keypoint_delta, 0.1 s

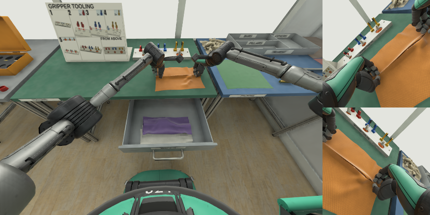R 214 415 522, 0 100 1, -16 -1 99, 5, tips 17 42 119, 20 60 123, 4 64 123, -13 64 122, -27 66 109. L 0 414 508, 1 100 1, -9 1 -100, 5, tips 17 -42 119, 21 -59 123, 4 -65 124, -13 -64 122, -28 -66 110. Base. Head -3 46. Camera 1248, 1 82 57, 100 -1 0

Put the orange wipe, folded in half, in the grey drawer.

R500502500502499494500500503t499493503i500498500m500498501r500495500l500495500 L499502500500501494500501503t499507503i500501501m500502501r500505500l501505500 B500500500
